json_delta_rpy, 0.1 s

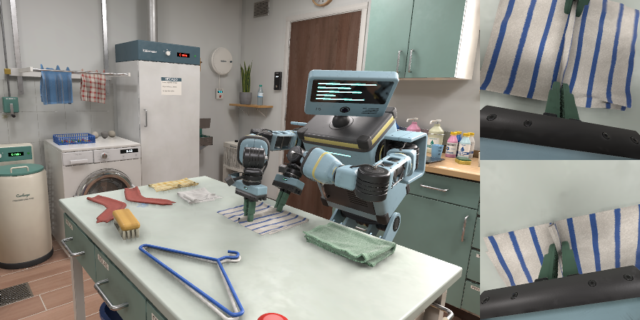R 642 2 874, 6 -1 -100, -2 -100 1, 9. L 492 0 877, 48 0 -88, -2 -100 -1, 3. Base. Camera 1402 835 1300, -64 -74 -20, -76 65 3

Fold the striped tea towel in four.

{"right": {"position": {"x": -0.3, "y": 0.2, "z": 5.5}}, "left": {"position": {"x": 0.4, "y": -0.1, "z": 4.0}, "grip": 0.00}}
